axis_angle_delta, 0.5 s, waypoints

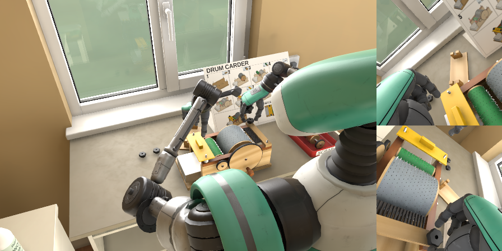R 604 -161 988, 1 -2 -100, 25 97 -1, 17, tips 13 25 125, 18 70 125, 6 44 73, -10 41 64, -22 40 58. L 542 73 1053, -1 3 -100, -100 -1 1, 35, tips 15 -12 124, 15 -81 125, 7 -43 74, -10 -41 66, -21 -39 60. Base. Camera -215 331 1655, 77 -22 -59, -31 -95 -5

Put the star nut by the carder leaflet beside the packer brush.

right position: 0.2 -0.3 2.3; rotation: 0.01 0.01 -1.00 1.5; gripper: 2.1; thumb: 0.2 -0.3 0.0; index: -0.3 0.2 0.0; middle: 0.0 0.0 0.1; ring: 0.0 0.0 0.2; little: 0.1 -0.1 0.2
left position: 0.0 0.0 0.0; gripper: 3.5; thumb: 0.0 0.0 0.0; index: 0.0 0.0 0.0; middle: 0.0 0.0 0.0; ring: 0.0 0.0 -0.1; little: 0.0 0.0 0.0
base: 0.0 0.0 0.0
